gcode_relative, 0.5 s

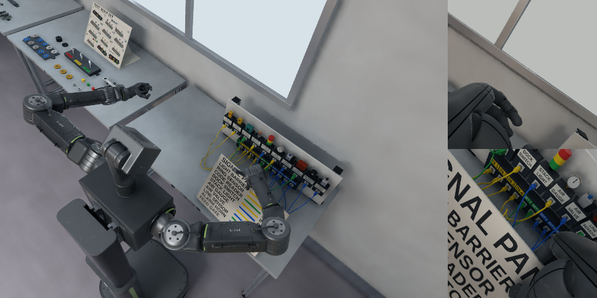R 503 -233 235, -25 -2 -97, 97 6 -25, 0, tips 13 35 103, 17 44 105, 2 42 105, -10 41 103, -23 43 91. L 506 400 390, 56 -79 -26, -82 -58 0, 14, tips 14 -21 91, 14 -58 91, 5 -37 62, -8 -33 56, -18 -33 50. Base. Camera -173 -448 1390, 53 30 -79, 63 -77 13

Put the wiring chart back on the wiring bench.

T1 G91 G1 X27.5 Y-0.1 Z0.0 A0.2 B-0.1 C0.1 S0.0
T1 M100 (thumb) -0.1 -0.3 1.7
T1 M100 (index) -0.1 -1.3 0.1
T1 M100 (middle) -0.7 0.4 1.4
T2 G91 G1 X0.0 Y0.0 Z0.0 A0.0 B0.0 C0.0 S14.3
